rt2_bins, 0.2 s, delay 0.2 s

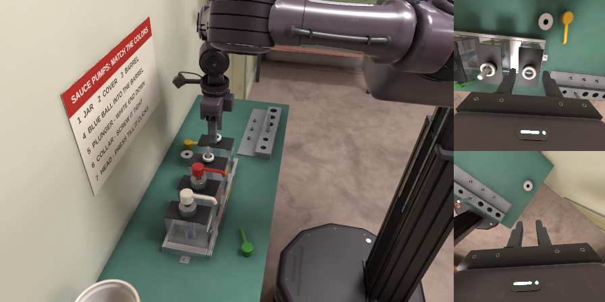R 485 -343 991, 0 1 -100, 65 -76 0, 25. L 472 56 876, 0 0 -100, 1 -100 0, 51. Base. Camera 277 792 1434, 17 -76 -63, -98 -22 0

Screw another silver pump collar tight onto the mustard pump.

0 128 128 128 128 128 128 198 130 127 142 128 128 144 137 128 128 128
